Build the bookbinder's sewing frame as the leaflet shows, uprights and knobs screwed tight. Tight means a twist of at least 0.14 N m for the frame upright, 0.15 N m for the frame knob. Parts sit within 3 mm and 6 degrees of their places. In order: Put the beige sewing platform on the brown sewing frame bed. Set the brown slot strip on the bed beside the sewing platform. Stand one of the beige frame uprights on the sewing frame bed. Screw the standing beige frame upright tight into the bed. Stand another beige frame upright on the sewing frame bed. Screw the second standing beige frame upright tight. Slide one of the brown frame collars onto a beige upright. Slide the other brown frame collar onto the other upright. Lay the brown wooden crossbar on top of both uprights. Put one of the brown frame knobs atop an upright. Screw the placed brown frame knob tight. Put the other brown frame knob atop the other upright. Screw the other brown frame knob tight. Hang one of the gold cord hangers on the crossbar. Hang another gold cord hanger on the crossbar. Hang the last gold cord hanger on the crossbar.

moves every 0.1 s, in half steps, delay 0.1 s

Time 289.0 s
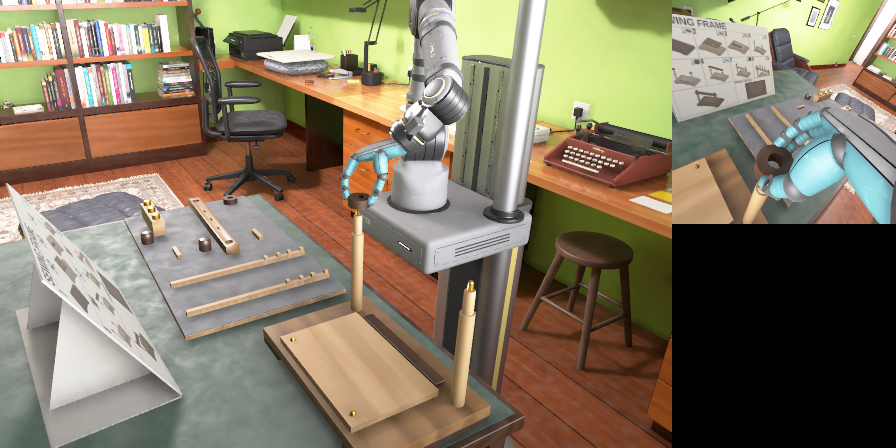C525 R508595474476589462416500554032t512517604i520561605m505562605e547526553

hold
R497500503
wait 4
R495504502
R494510504
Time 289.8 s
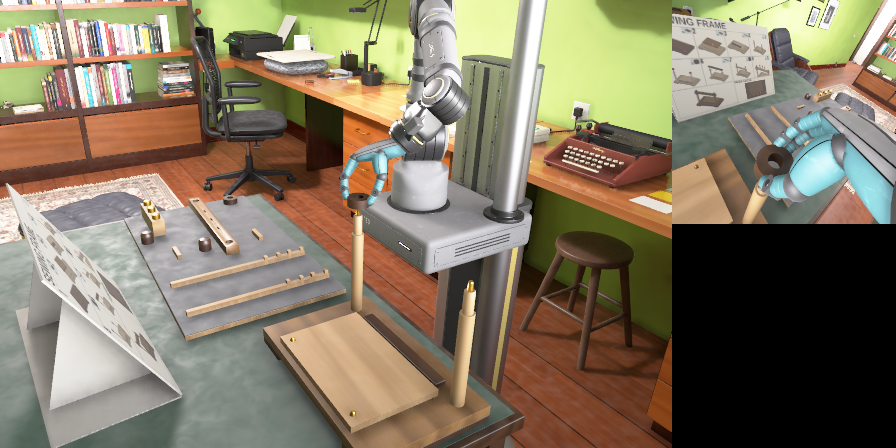C525 R508595474476589462416500554032t512517604i520561605m505562605e547526553

R494518504
R497524503
R497528501
R497530501
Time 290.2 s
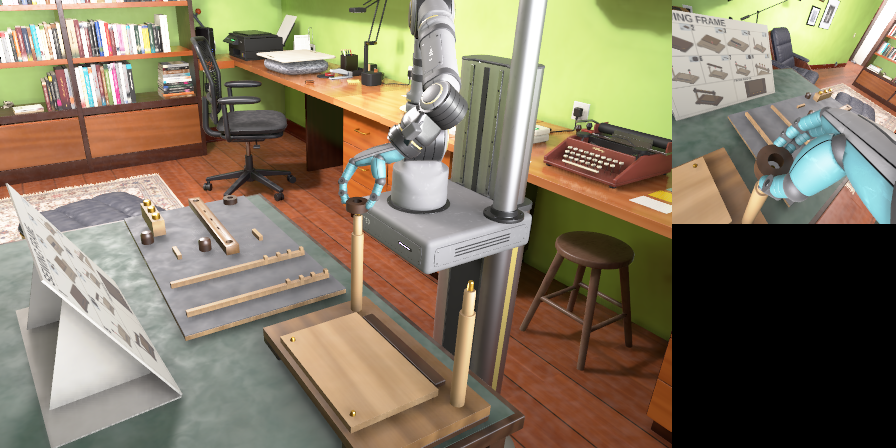C525 R508599474476589463416500554032t512517604i520561605m505562605e547526552

R497536501
R497544501
R497550501t501513498
R497548501t501512498m500495499
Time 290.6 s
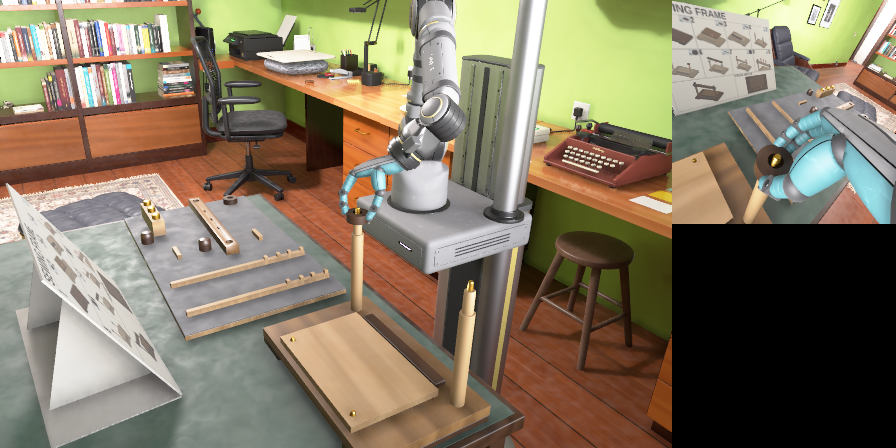C525 R508605474476589463416500554033t512516604i520561605m505561605e547526549

R497534503
hold
Ri500495499
R497502501
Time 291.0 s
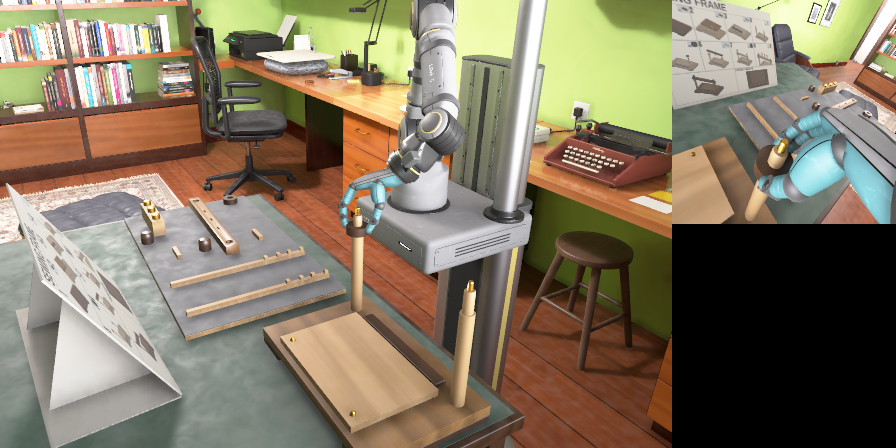C525 R508609474476589462416500554033t513516604i520561605m505561605e547527546

Rt500513498
hold
Rt500510498i499496499m500496499
Rt500503500i500499500m500499500
R497498501t500499500i500501500m500501500
Rt500499500i500501500
R497492501t500498500i500502500m500502500
R497470501t500498500i500503500m500503500
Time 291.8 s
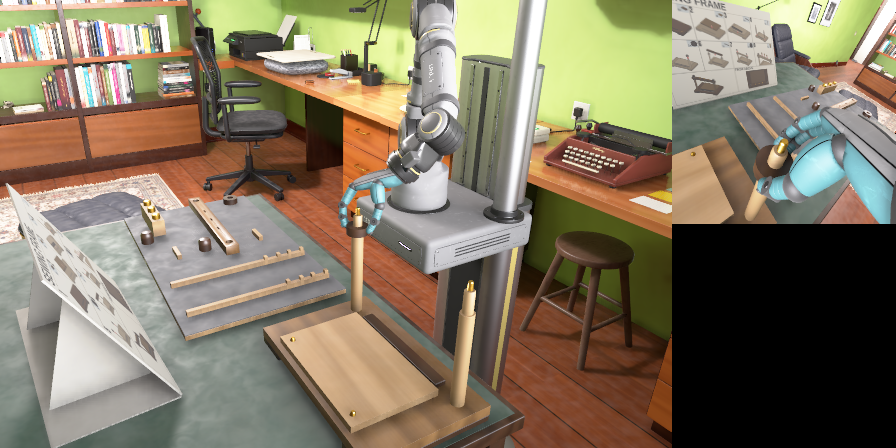C525 R508609474476589463416500554036t512514605i520563605m506563605e547527547

R497442501
R492414503t500493500i500508500m500508500
R483402510500504500500i500508500m500508500
R445414530500512500500
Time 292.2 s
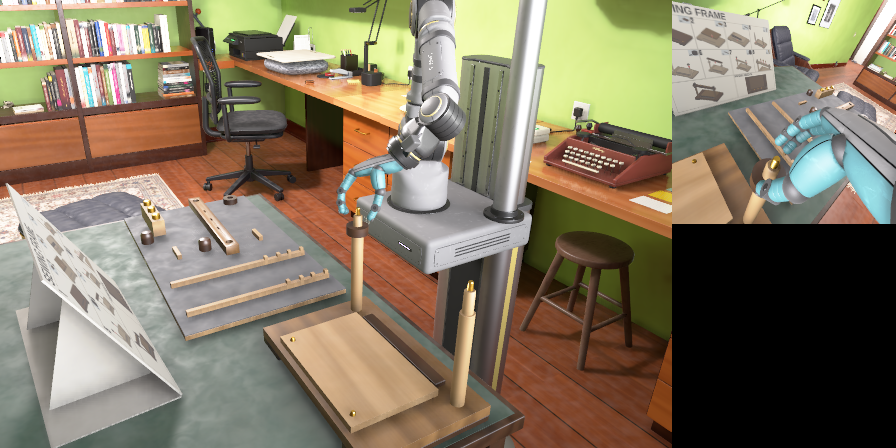C525 R507598475476589462416500554049t512508605i520570605m506570605e547526552

R405436557500522500500
R373464584500530500500
R363484604500534500500e490502537
R365500618500536500500
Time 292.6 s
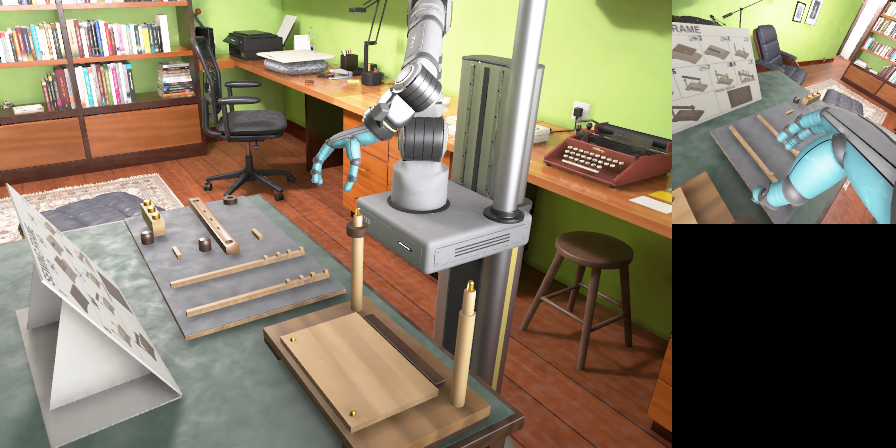C525 R491590485471590466424500565054t512506605i520572605m506573605e546526558

R372508627500538500500
R383512637502538501500
R394516646502540501500
R406518653502542501500
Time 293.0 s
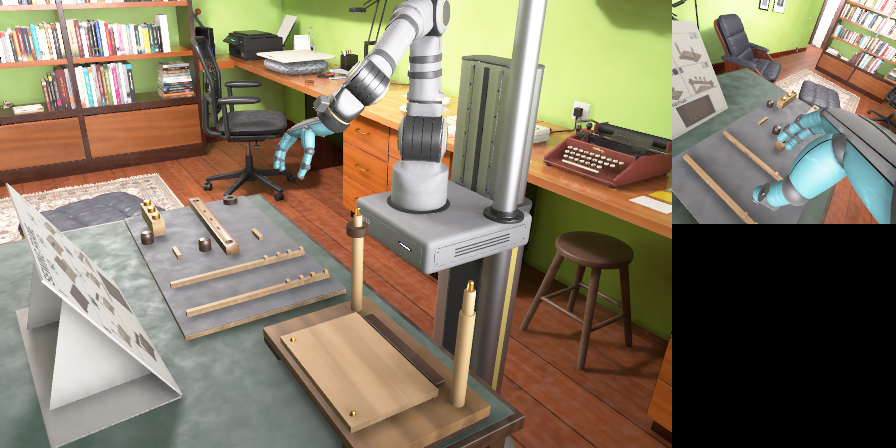C525 R473592505465590472438500578054t512506605i520572605m506573605e546527563

R417522660502544501500
R430524664500548500500
R443526669502550501500e502502516
R457530671500552500500
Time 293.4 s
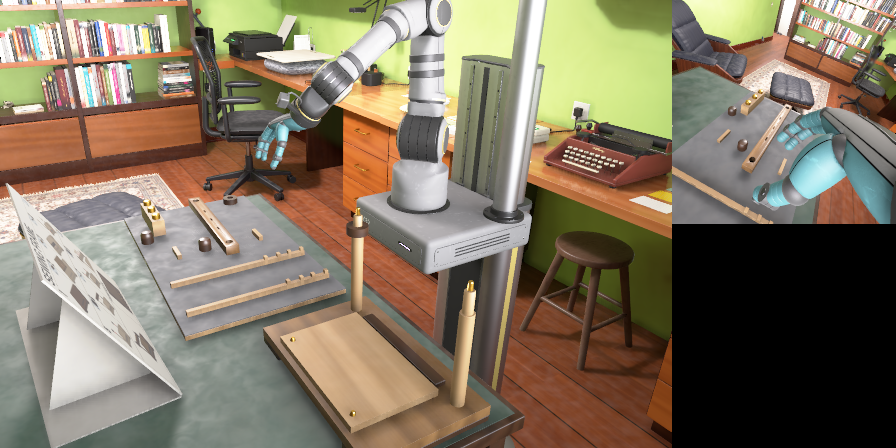C525 R461595530460590482459500591054t512506605i520572605m506573605e547527566

R467534674502556501500
R467540669502558501500
R461544664502560501500
R443548659502558501500
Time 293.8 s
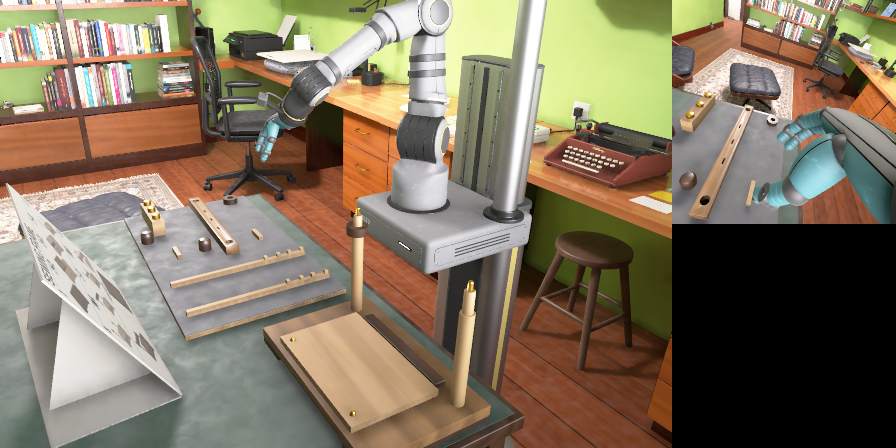C525 R455601557456590494487500599054t512506605i520572605m506573605e546527564

R428550654500558500500
R417554649502554501500
R410556646502552501500
R408562645502550501500
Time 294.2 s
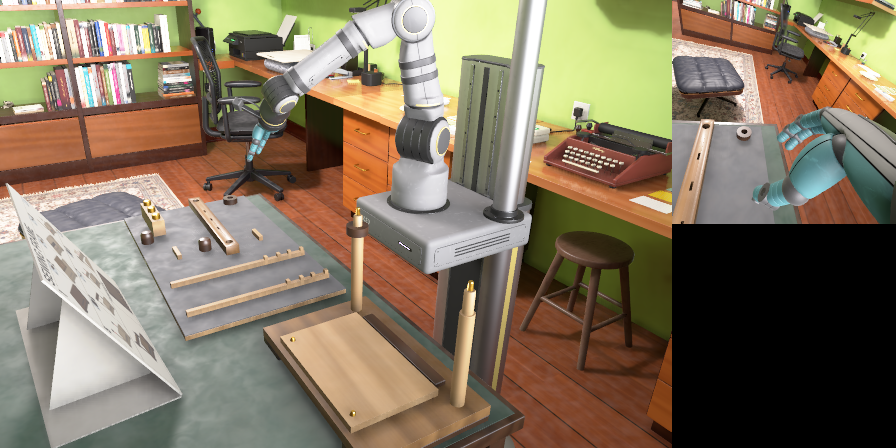C525 R444609580457590507517500599054t512506605i520572605m506573605e530529546

R407570643502546501500
R411582638502544501500
R416598631502540501500
R428616615499536502500
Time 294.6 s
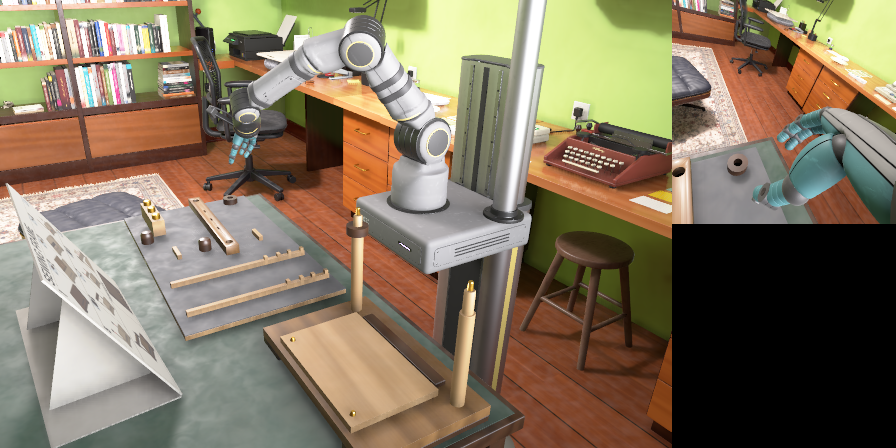C525 R431620602461590518540499591054t512506605i520572605m506573605e505543541

R440632596499530502500
R458628565499522502500
R476612535
R490578513499506502500
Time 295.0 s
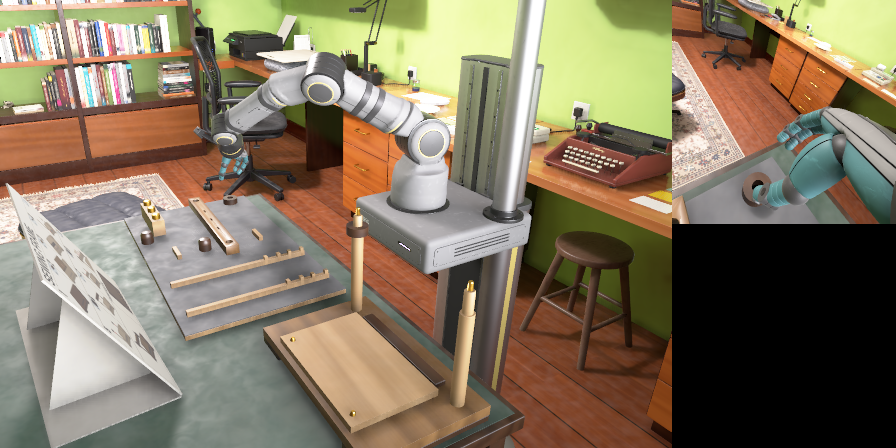C525 R424638615464590524553499585054t512506605i520572605m506573605e490561547

R497544501
hold
hold
hold
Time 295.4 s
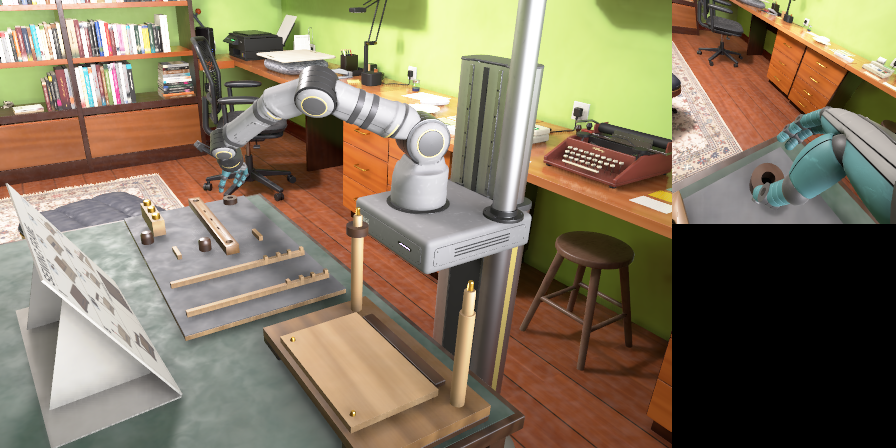C525 R423644616463590524554500584054t512506605i520572605m506573605e488564547

hold
hold
hold
hold
R503500499
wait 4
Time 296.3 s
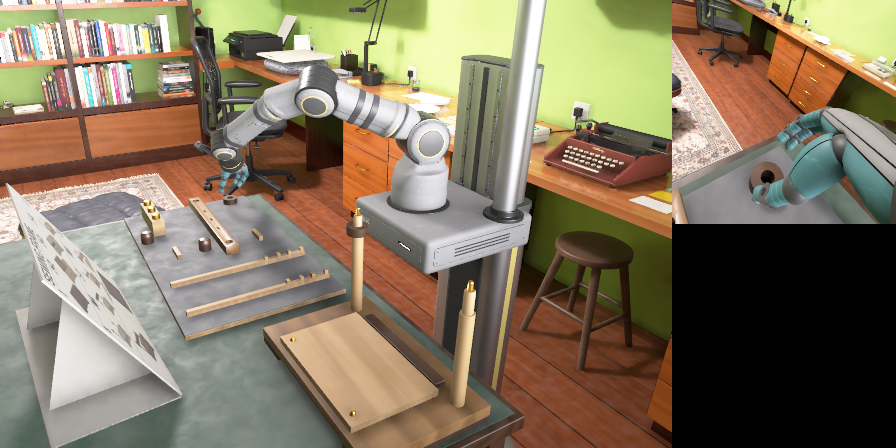C525 R424644615463590524554500584054t512506605i520572605m506573605e488564547

R499518497
R498538495t500503500i500497500m500497500
R498552495t500508500i500491500m500492500
R498552495t500512500i500488500m500488500
R499538497t500503500i500496500m500495500
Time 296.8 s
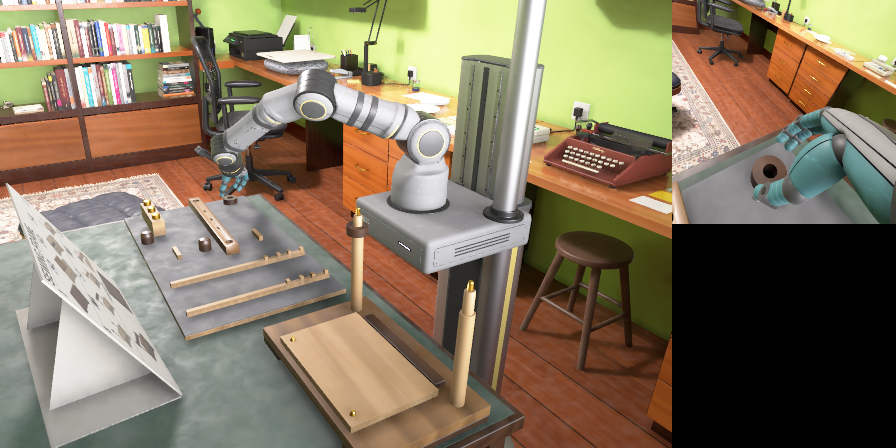C525 R423649615463590524554500584044t512511605i520567605m506568605e486568547

Rt501505499i500498499m500498499
Rt501511498i499495499m500495499
Rt501517497i499491499m499492498
Rt501515497
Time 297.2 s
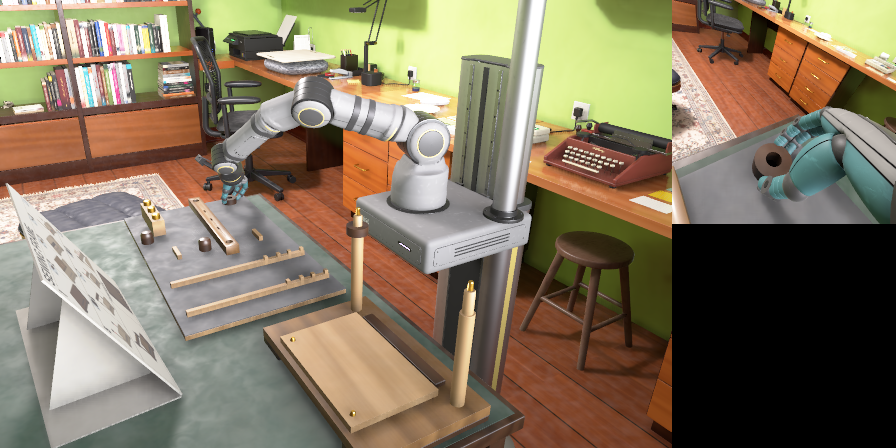C525 R423653615463590524554500584032t513517604i520562605m506562605e486570547

Rt501515496i499491498m500493498
Rt501513498i499492499m500494499
hold
R500496500
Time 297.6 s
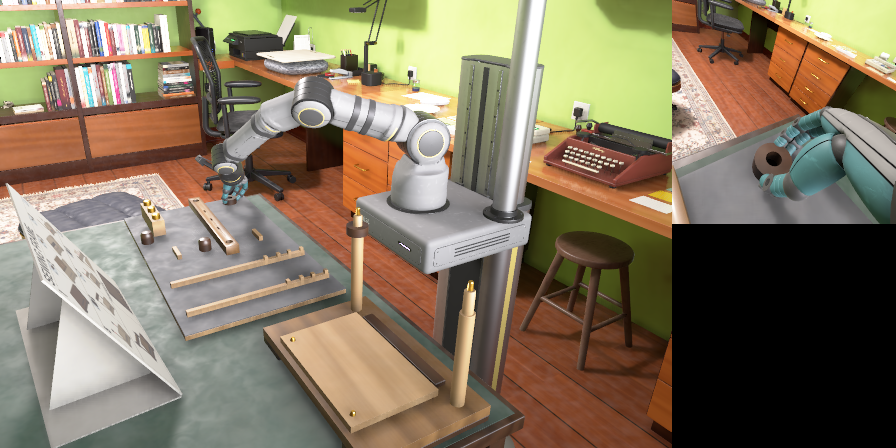C525 R423653615463590524554500584031t512518604i520562605m505561605e486570547

R500474500t501513497
R501444498
R509406484500494500500t501511497i499493498m500495498
R522382466500488500500t501510498e555402478
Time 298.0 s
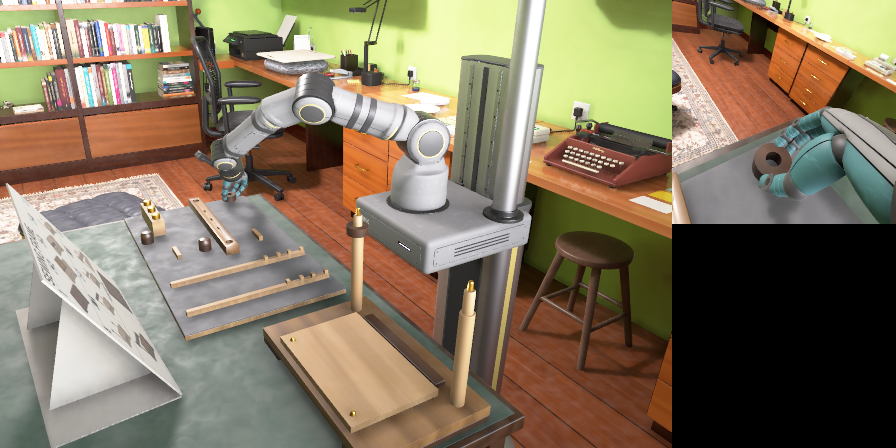C525 R423649614463590524554500584031t512518604i520562606m505561605e487568547

R540376434500480500500
R556382407500474500500t501515497i499492499m500494499
R571396383501470498500t502516496m500494498
R580408369499466497500t502517496i499491498m500493498
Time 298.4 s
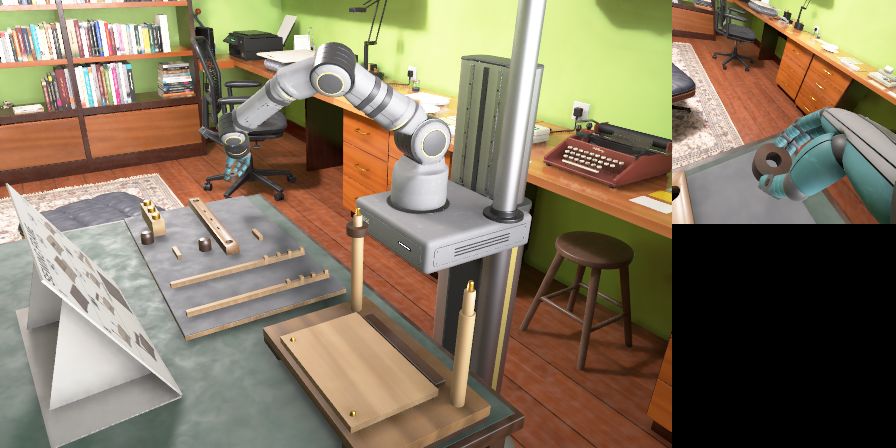C525 R430628602460590519543500590031t512518604i520562605m505561605e501548539

R585422362499464497500i499490498
R585432361499462497500
R576440357499458497500
R562442350499454497500
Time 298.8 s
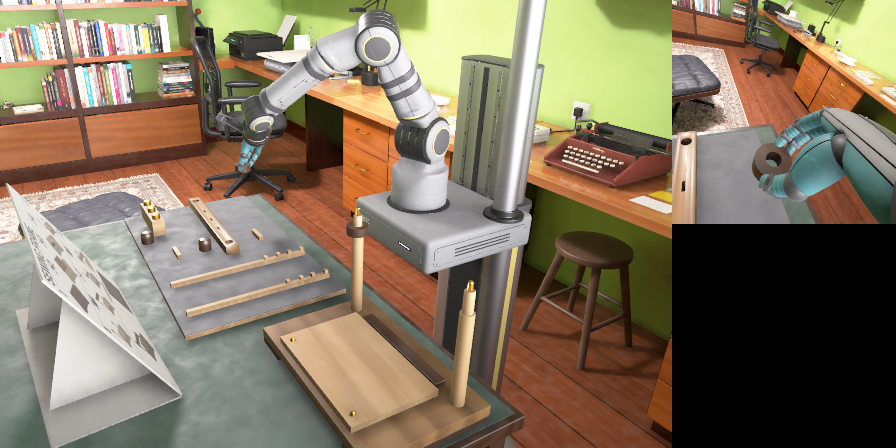C525 R441617583457590512526500596031t512518604i520562605m505561605e518536536

R538446344498450499500
R517448337500448500500
R509452331500448500500
R508454327500450500500
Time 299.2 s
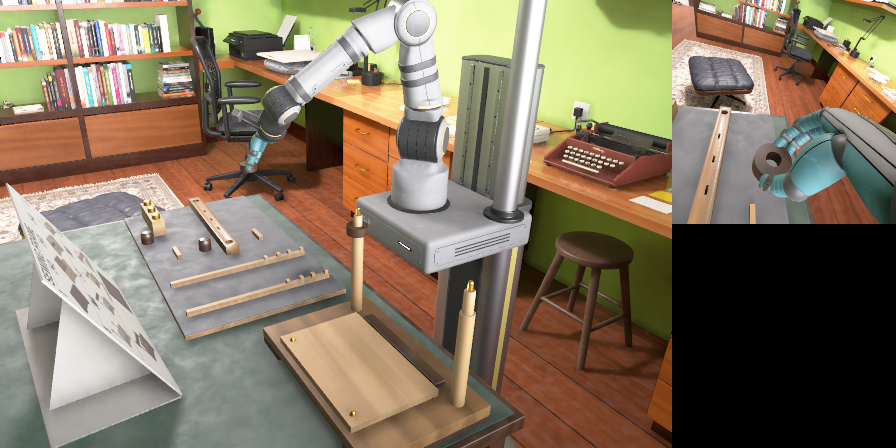C525 R448608556456590499497500600031t512518604i520562605m505561605e537527547

R519458327500452500500
R529462329500452500500
R541466332500454500500
R553470335500456500500
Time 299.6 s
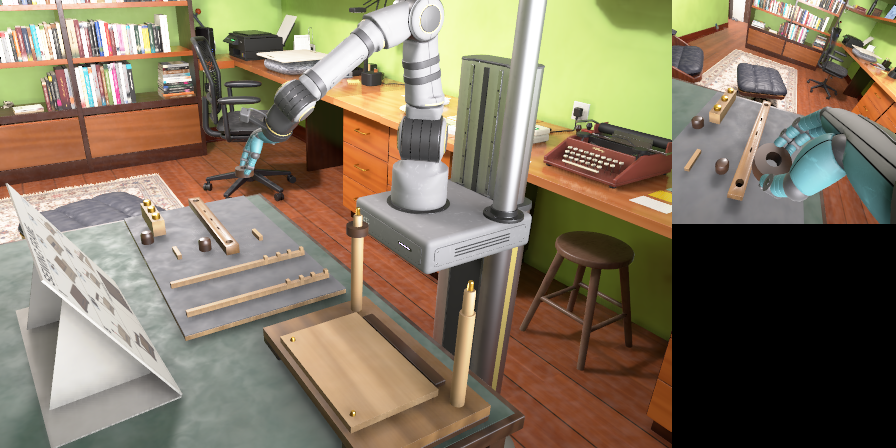C525 R451602529458590488472499596031t512518604i520562605m505561605e540527549

R565472338498456499500
R576474343498458499500
R587474348498458499500
R597476355498458499500
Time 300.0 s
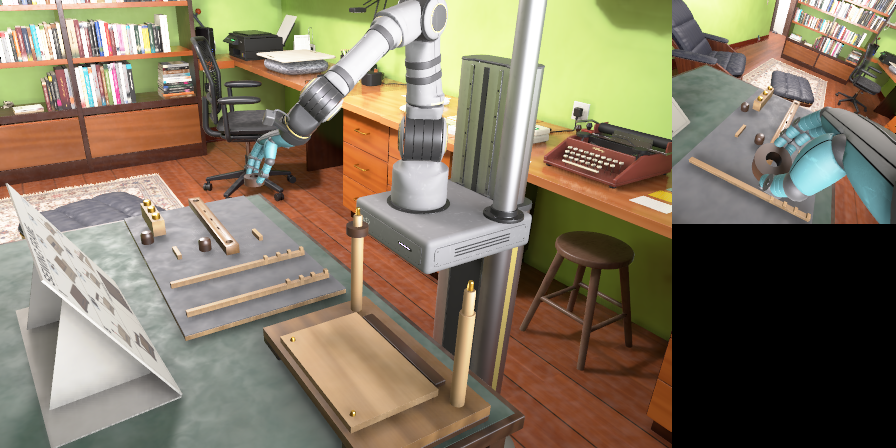C525 R462598504461590479451500587031t512518604i520562605m505561605e541527548

R607476361500456500500
R616478370501456498500
R624478377501456498500
R631478387499454497500
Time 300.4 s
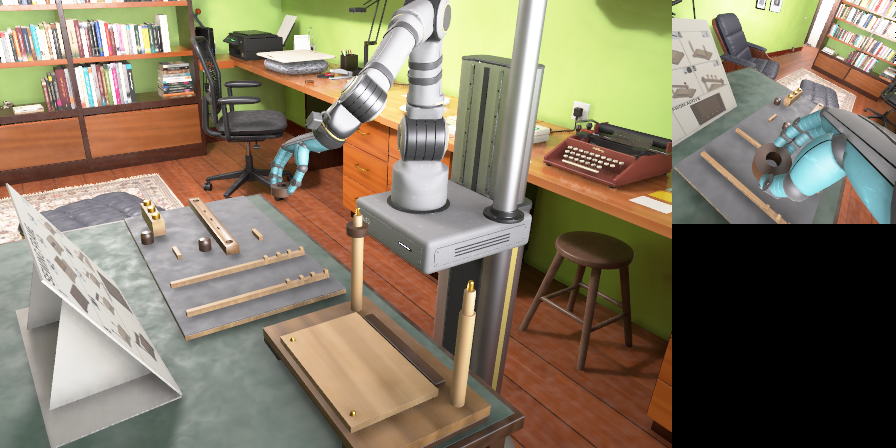C525 R477594485466590472435499576031t512518604i520562605m505561605e543527547

R639478397498452499500
R646476407498450499500
R649478410500448500500
R645478409500448500500
